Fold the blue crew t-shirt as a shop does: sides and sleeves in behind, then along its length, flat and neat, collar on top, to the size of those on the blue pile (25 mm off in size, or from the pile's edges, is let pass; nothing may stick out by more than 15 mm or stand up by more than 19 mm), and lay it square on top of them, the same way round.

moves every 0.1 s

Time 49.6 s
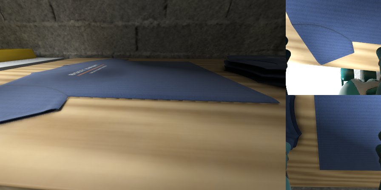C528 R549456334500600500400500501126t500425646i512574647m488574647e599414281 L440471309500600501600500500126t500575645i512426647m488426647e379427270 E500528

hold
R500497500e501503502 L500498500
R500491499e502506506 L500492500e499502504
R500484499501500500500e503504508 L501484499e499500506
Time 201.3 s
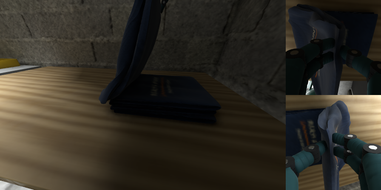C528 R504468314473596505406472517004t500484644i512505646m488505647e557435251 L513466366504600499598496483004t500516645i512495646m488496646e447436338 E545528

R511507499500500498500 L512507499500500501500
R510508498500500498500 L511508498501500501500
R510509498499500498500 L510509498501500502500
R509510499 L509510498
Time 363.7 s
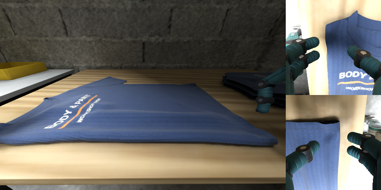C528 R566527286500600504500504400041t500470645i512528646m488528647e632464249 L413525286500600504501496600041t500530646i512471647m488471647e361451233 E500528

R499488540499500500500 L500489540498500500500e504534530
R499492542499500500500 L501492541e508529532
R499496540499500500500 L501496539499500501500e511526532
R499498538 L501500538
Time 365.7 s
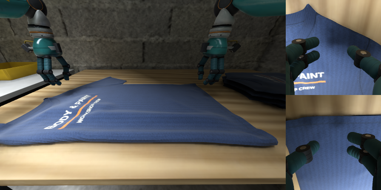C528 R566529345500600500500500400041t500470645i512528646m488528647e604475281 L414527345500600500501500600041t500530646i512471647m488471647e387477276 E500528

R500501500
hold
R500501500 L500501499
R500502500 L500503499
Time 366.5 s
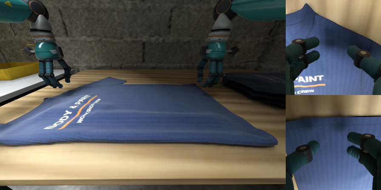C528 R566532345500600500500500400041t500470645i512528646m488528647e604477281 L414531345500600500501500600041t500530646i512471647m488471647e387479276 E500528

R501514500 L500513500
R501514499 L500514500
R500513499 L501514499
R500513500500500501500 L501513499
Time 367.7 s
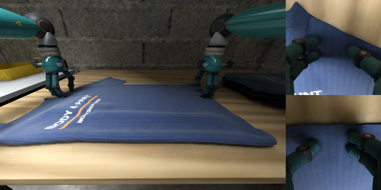C528 R566543345500600500500500400041t500470645i512528646m488528646e603482280 L414541345500600500501500600041t500530645i512471646m488471646e388483276 E500528

hold
hold
Rt500505500i500496500m500496500 Lt500495500i500505500m500505500
Rt500505500m500496500 Lt500495500
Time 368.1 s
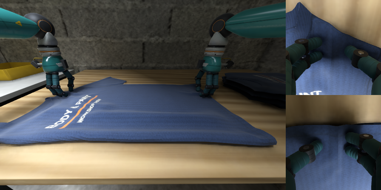C528 R566543345500600500500500400033t500475645i512525646m488525646e603482280 L414541345500600500501500600033t500526645i512476646m488476646e388483276 E500528

Ri500496501 L499505499i500504500m500504500
Rt500505500m500496501 Lt500496500i500504500m500504500
Rt500505500i500497501 Lt500496500i500504500m500504500
Ri500496500m500496500 Lt500496500i500504500m500504500
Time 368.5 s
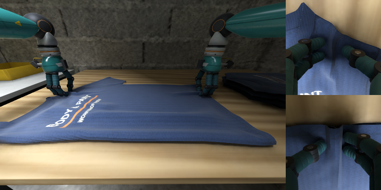C528 R566543345500600500500500400024t500481645i512522646m488522647e603482280 L414541345500600501501499600024t500521645i512480646m488480646e388483276 E500528

Rt500505500i500495500m500495500 Lt500496500i500504500m500504500
Rt500505500m500495500 Lt500496500i500504500m500504500
Ri500496500m500495500 Lt500496500m500504500
Rt500505500i500496500m500495500 Lt500496501i500504501m500504501
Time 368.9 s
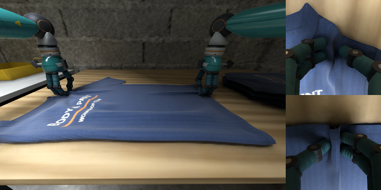C528 R566543345500600500500500400014t500487645i512518646m488517646e603482280 L414541345500600501501499600016t500517645i512484646m488484646e388483276 E500528

Rt500505500i500496500m500495500 Lt500496501m500504501
Rt500505500 Lt500496500i500504500m500504500
Rt500505500i500496500m500496500 Lt500495500i500505500m500506500
Rt500505500m500496500 Lt500494500i500505500m500506500
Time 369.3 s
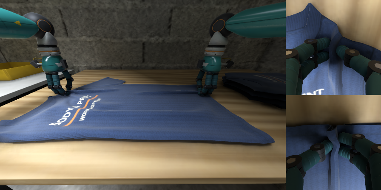C528 R566543345500600500500500400006t500491646i512515646m488513646e603482280 L414541345500600500501500600007t500512645i512488646m488488647e388483276 E500528

Rt500505499i500496500m500495500 Li500505500
Rt500506499i500496500m500495500 Lt500495500i500505500m500505500
Rt500506499i500495500m500495500 Lt500499500i500505500m500506500
Ri500495500m500499500 Li500506500
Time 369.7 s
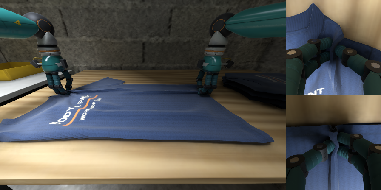C528 R566543345499600500500500400001t500494646i512513647m488512647e603482280 L414541345500600500501500600002t500511646i512492647m488492648e388483276 E500528

Rt500501500i500495500 Li500506499m500502499
Rt500500499i500494499 Li500507499
Rt500508496i500494497m500493497 Lt500492497i500505498m500506498
Rt500518491i500488495m500486495 Lt500483492i500512494m500514494
Rt500525485i500482491m500480491 Lt500475487i500518490m500520491
Rt500525485m500480491 Lt500474485i500520489m500521489
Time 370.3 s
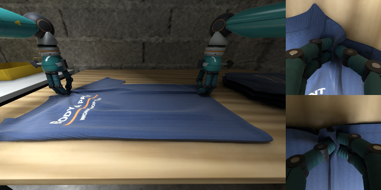C528 R566543345500600500500500400000t500497645i512510646m488510646e603482280 L414541345500600500501500600000t500511646i512494647m488493647e388483276 E500528

hold
Li500520490m500520490
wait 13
R500502500 L499504500
R500500500 L499503500
R501498499 L499500499
R501494498 L499496498
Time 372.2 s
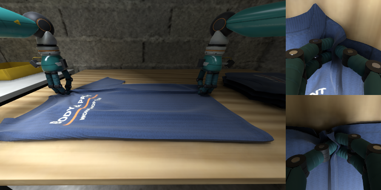C528 R566542344500600500500500400000t500497645i512510646m488510646e604482280 L414540344500600500501500600000t500511646i512493647m488494647e388483275 E500528

R500490498 L499492498
R500488497 L500489497
R501487496 L500487496
R501485496 L500485496
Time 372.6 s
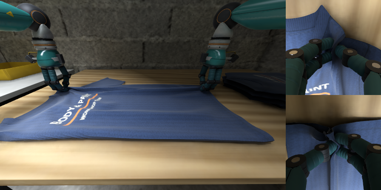C528 R566536343500600500500500400000t500497645i512510646m488510646e605480279 L414535343500600500501500600000t500511646i512493647m488494646e386481275 E500528

R500484495 L499483495
R501483494 L499482494
R501481492 L499481493
R501480492e507488498 L500480492
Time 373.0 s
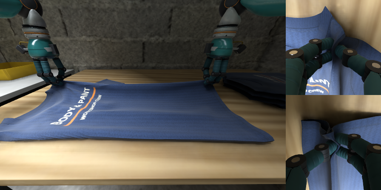C528 R566528340500600500500500400000t500497645i512510646m488510646e608476278 L414527340500600500501500600000t500511646i512493647m488494646e383477273 E500528

R501480491 L500479492
R501479490 L500479491
R501478489 L499478489
R501478487 L499478487
